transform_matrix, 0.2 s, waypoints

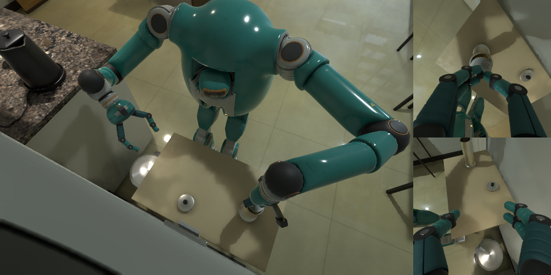R 418 -122 210, 17 71 -69, 97 -25 -1, 79, tips 0 -49 145, 12 47 147, -12 47 146. L 450 304 195, 0 -1 -100, 66 -75 1, 2, tips 0 10 146, 12 -8 147, -12 -10 147. Base. Camera 623 227 835, -42 -22 -88, -44 90 -2
right matrix: 0.176 0.969 0.172 0.418 0.665 -0.246 0.705 -0.122 0.726 -0.010 -0.688 0.210; gripper: 0.079; thumb: 0.000 -0.049 0.145; index: 0.012 0.047 0.147; middle: -0.012 0.047 0.146
left matrix: 0.748 0.664 -0.001 0.450 0.664 -0.748 -0.010 0.304 -0.008 0.007 -1.000 0.195; gripper: 0.002; thumb: 0.000 0.010 0.146; index: 0.012 -0.008 0.147; middle: -0.012 -0.010 0.147
base: 0.000 0.000 0.000

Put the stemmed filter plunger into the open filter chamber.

right matrix: 0.182 0.967 0.179 0.418 0.655 -0.255 0.712 -0.122 0.734 -0.013 -0.679 0.209; gripper: 0.080; middle: -0.012 0.048 0.146
left matrix: 0.748 0.664 -0.002 0.451 0.664 -0.748 -0.009 0.304 -0.008 0.006 -1.000 0.183; gripper: 0.000; thumb: 0.000 0.005 0.143; index: 0.012 -0.003 0.145; middle: -0.012 -0.006 0.145
